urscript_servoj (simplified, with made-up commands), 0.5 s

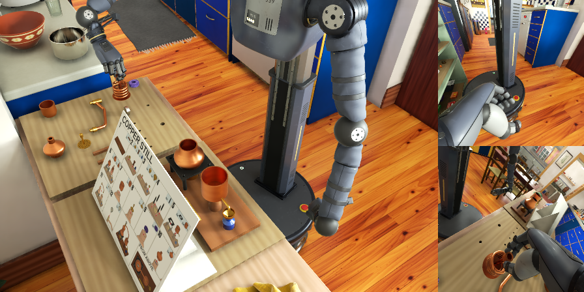R joints 44 87 -68 93 127 -66 -96, 380 -438 959, 0 0 -100, 7 100 0, 12, tips 14 32 124, 24 60 126, 6 58 125, -10 40 59, -21 39 54. L joints 9 26 -38 26 70 -81 -120, 113 366 584, -58 21 -79, 33 94 1, 37, tips 15 -21 124, 21 -72 126, 4 -73 125, -13 -73 121, -28 -75 109. Torso joints 796. Base. Camera 1017 637 1758, -53 -48 -70, -67 74 0
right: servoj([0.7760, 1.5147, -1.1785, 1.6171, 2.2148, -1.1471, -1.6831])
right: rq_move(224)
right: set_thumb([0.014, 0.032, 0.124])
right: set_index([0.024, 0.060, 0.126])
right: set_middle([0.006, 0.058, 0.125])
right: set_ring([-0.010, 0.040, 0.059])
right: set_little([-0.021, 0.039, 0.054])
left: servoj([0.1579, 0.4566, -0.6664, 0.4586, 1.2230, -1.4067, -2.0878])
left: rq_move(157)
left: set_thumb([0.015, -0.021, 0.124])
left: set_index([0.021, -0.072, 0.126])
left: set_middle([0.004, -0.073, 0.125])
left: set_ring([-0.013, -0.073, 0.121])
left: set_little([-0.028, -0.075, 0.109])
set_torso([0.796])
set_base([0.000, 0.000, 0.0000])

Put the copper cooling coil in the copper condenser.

right: servoj([1.0296, 1.4274, -1.1525, 1.7820, 2.0833, -1.2195, -1.2581])
right: rq_move(255)
right: set_thumb([0.018, 0.055, 0.116])
right: set_index([0.022, 0.046, 0.121])
right: set_middle([0.006, 0.049, 0.121])
right: set_ring([-0.011, 0.041, 0.057])
right: set_little([-0.021, 0.041, 0.051])
left: servoj([0.1664, 0.4489, -0.6674, 0.4358, 1.2221, -1.4025, -2.0994])
left: rq_move(156)
left: set_thumb([0.015, -0.020, 0.124])
left: set_index([0.021, -0.073, 0.125])
set_torso([0.798])
set_base([0.000, 0.000, -0.0001])
